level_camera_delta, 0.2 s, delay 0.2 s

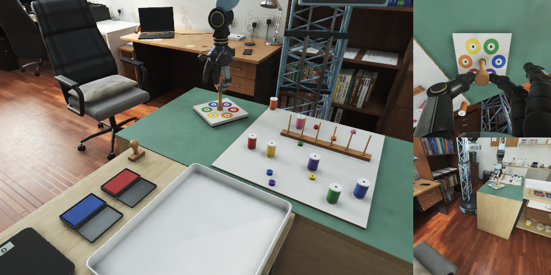R 53 463 1108, 0 100 0, -41 0 91, 26, tips 0 -27 175, 30 96 176, 0 23 177, -30 94 176. Base. Camera 1390, -1 56 83, 100 2 0

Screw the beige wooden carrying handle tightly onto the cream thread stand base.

R500499499501586500486t500521492i500500500m500467486r500500500 B500500500
